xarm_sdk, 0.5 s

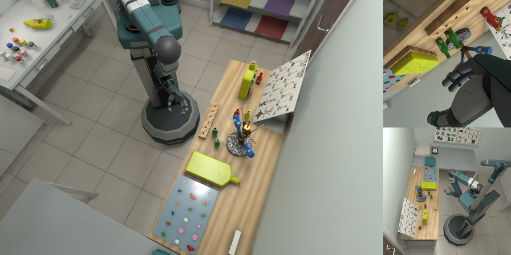R 430 88 219, 97 -25 -2, 21 85 -48, 51, tips 15 14 125, 21 80 126, 4 80 126. Base. Camera 956 117 1163, -40 3 -91, 20 98 -6
arm.set_servo_cartesian([429.9, 88.3, 218.9, -92.6, 61.5, -106.9])
arm.set_gripper_position(447)
arm.move_thumb(15.3, 14.2, 124.5)
arm.move_index(21.2, 79.6, 125.7)
arm.move_middle(4.0, 79.8, 125.6)
base.move(0.0, 0.0, 0.0)

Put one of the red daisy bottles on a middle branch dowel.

arm.set_servo_cartesian([429.1, 89.5, 218.8, -92.5, 61.5, -106.9])
arm.set_gripper_position(450)
arm.move_thumb(15.4, 13.3, 124.5)
arm.move_middle(4.0, 79.9, 125.6)
base.move(31.4, 4.7, 17.7)
